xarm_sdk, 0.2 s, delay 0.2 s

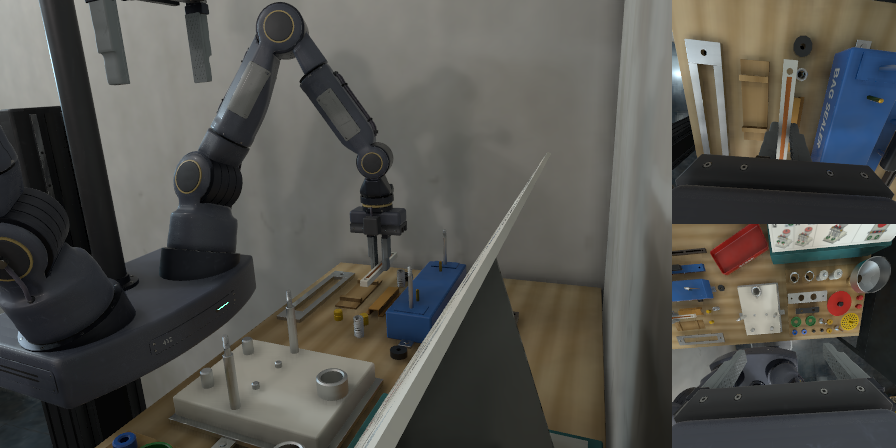R 360 -182 478, 0 0 -100, 0 -100 0, 110. L 384 336 81, 0 0 -100, 100 1 0, 15. Base. Camera 764 -595 445, -44 86 -26, 90 44 -7
right.set_servo_cartesian([360.3, -182.0, 478.1, 179.9, 0.1, 0.0])
right.set_gripper_position(850)
left.set_servo_cartesian([383.9, 335.7, 80.5, -179.9, 0.1, 90.5])
left.set_gripper_position(117)
base.move(0.0, 0.0, 0.0)

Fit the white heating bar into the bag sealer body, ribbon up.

right.set_servo_cartesian([360.4, -182.2, 478.1, 180.0, 0.1, 0.0])
left.set_servo_cartesian([469.6, 317.4, 107.8, -180.0, 0.0, 89.8])
left.set_gripper_position(70)
